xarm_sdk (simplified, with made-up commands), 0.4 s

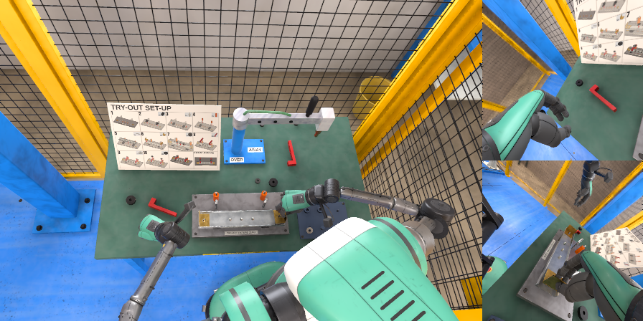R 292 -121 120, 3 7 -100, 39 92 8, 0, tips 15 40 124, 24 53 125, 6 54 125, -10 42 56, -22 42 51. L 408 329 171, 0 0 -100, -81 -58 0, 14, tips 15 -33 124, 23 -61 125, 7 -61 125, -10 -41 66, -21 -39 59. Base. Camera 54 286 1336, 37 -26 -89, -43 -90 8
right.set_servo_cartesian([292.0, -120.6, 120.3, 175.5, 0.1, 157.2])
right.set_gripper_position(0)
right.move_thumb(14.9, 40.3, 123.8)
right.move_index(24.2, 52.5, 125.3)
right.move_middle(5.9, 53.9, 125.0)
right.move_ring(-10.5, 42.5, 55.8)
right.move_little(-22.0, 41.8, 51.2)
left.set_servo_cartesian([407.6, 328.7, 171.5, -179.9, 0.2, -54.5])
left.set_gripper_position(120)
left.move_thumb(14.9, -32.5, 123.8)
left.move_index(23.3, -61.1, 124.8)
left.move_middle(6.7, -61.2, 125.1)
left.move_ring(-9.5, -40.6, 66.4)
left.move_little(-21.3, -39.2, 59.4)
base.move(0.0, 0.0, 0.0)

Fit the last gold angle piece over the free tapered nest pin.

right.set_servo_cartesian([291.4, -121.3, 118.4, 174.1, 0.3, 157.2])
right.move_thumb(16.7, 52.2, 119.6)
right.move_index(22.4, 45.9, 122.6)
right.move_middle(5.3, 47.9, 122.8)
right.move_ring(-10.7, 42.8, 55.4)
right.move_little(-21.3, 40.9, 52.0)
left.set_servo_cartesian([407.4, 329.0, 171.2, -179.9, 0.2, -54.5])
left.set_gripper_position(118)
left.move_thumb(15.0, -32.4, 123.8)
left.move_middle(6.6, -61.2, 125.0)
left.move_ring(-9.6, -40.5, 65.9)
left.move_little(-20.8, -39.5, 58.6)
base.move(0.0, 0.2, 0.0)
